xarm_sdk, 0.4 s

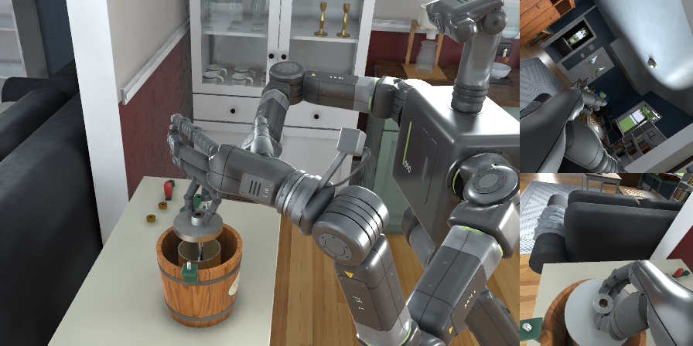R 548 -66 277, 27 34 -90, 78 -62 0, 25, tips 15 27 124, 23 68 125, 6 68 125, -10 42 56, -22 42 51. L 504 303 679, 25 -96 16, -96 -27 -11, 96, tips 15 12 123, 21 -106 124, 4 -106 125, -13 -107 122, -28 -104 102. Base. Camera 517 924 964, -9 -86 -50, -100 9 4
right.set_servo_cartesian([547.9, -66.4, 276.6, -179.8, -25.6, 51.2])
right.set_gripper_position(225)
right.move_thumb(14.5, 27.4, 124.2)
right.move_index(23.5, 67.8, 124.9)
right.move_middle(6.0, 67.7, 124.8)
right.move_ring(-10.4, 42.4, 56.3)
right.move_little(-21.8, 41.9, 51.1)
left.set_servo_cartesian([504.4, 302.8, 678.9, -33.7, -78.9, 138.8])
left.set_gripper_position(850)
left.move_thumb(15.0, 12.0, 123.1)
left.move_index(21.1, -105.6, 124.2)
left.move_middle(4.0, -106.2, 125.3)
left.move_ring(-12.6, -106.9, 121.5)
left.move_little(-28.2, -104.4, 102.2)
base.move(0.0, 0.0, 0.0)

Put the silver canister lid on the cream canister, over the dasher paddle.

right.set_servo_cartesian([547.2, -65.6, 270.8, -179.4, -25.3, 51.1])
right.set_gripper_position(95)
right.move_thumb(15.2, 38.3, 121.3)
right.move_index(23.4, 62.5, 123.3)
right.move_middle(5.9, 62.4, 123.1)
right.move_ring(-10.6, 42.6, 56.0)
right.move_little(-21.1, 41.0, 51.8)
left.set_servo_cartesian([504.1, 303.3, 678.9, -34.1, -78.9, 139.2])
base.move(0.0, -0.1, 0.0)
